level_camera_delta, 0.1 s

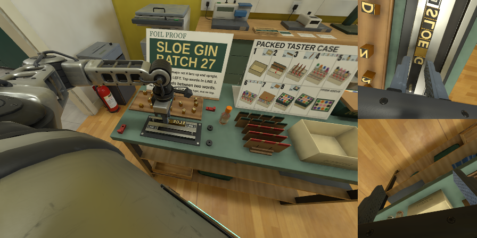R 418 197 -43, 0 100 0, -85 0 52, 110. L -52 399 318, 0 100 0, -19 0 -98, 25. Base. Head 31 52. Camera 453, 0 79 62, 100 0 0

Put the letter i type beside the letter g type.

R500500500 L493487525500487500500 B500500500 E500500
